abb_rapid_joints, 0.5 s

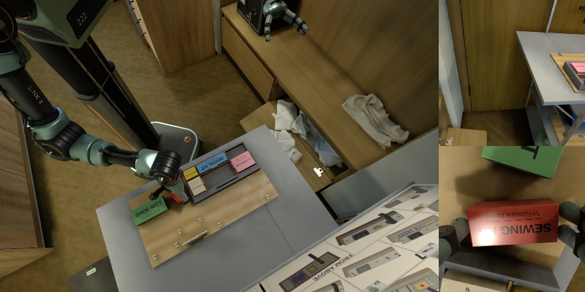R joints -4 18 98 10 -98 -151, 377 -363 40, -8 -14 -99, -89 46 0, 78, tips 0 -47 145, 12 48 147, -12 48 147. L joints 21 28 67 103 -67 8, 636 269 257, 55 -81 -20, -82 -57 6, 126, tips 0 75 145, 12 -74 147, -12 -74 147. Torso joints 890. Base. Camera 602 -469 830, -14 38 -91, 96 26 -4
T_ROB_R: MoveAbsJ [-4.5,17.7,98.2,9.7,-97.9,-151.1], vmax, fine, tool0;
T_ROB_R: g_MoveTo 77.8;
T_ROB_R: Set_thumb [0.0,-46.5,145.3];
T_ROB_R: Set_index [11.5,48.4,146.7];
T_ROB_R: Set_middle [-11.5,48.4,146.5];
T_ROB_L: MoveAbsJ [20.7,27.8,66.5,103.3,-67.3,8.2], vmax, fine, tool0;
T_ROB_L: g_MoveTo 126.1;
T_ROB_L: Set_thumb [0.0,75.1,145.4];
T_ROB_L: Set_index [11.5,-74.1,146.5];
T_ROB_L: Set_middle [-11.5,-74.1,146.5];
Set_torso [890.0];
Set_base [0.0,0.0,0.0];

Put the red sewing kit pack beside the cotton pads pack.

T_ROB_R: g_MoveTo 52.5;
T_ROB_R: Set_thumb [0.0,-34.5,144.4];
T_ROB_R: Set_index [11.5,34.7,145.7];
T_ROB_R: Set_middle [-11.5,34.4,146.0];
Set_base [0.2,0.1,0.0];
